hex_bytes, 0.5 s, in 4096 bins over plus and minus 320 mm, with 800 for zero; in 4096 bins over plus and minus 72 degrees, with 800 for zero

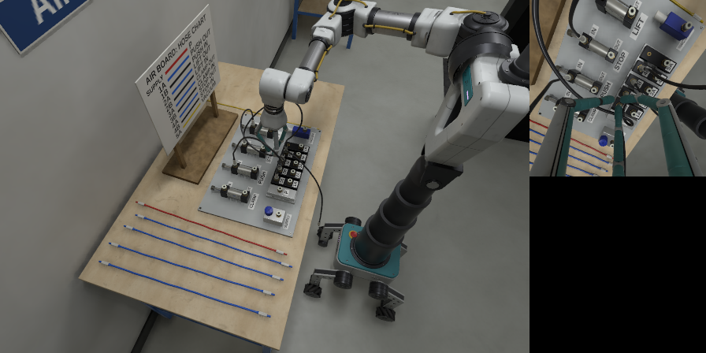R 24 840 680, 0 100 0, 94 0 -33, 12, tips 0 -14 198, 11 6 197, -9 7 197. Base. Camera 1841, 0 83 56, 100 1 0

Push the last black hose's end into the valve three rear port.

8407B853E8007FF857D0780079C81686F84381F79183F81D800802800
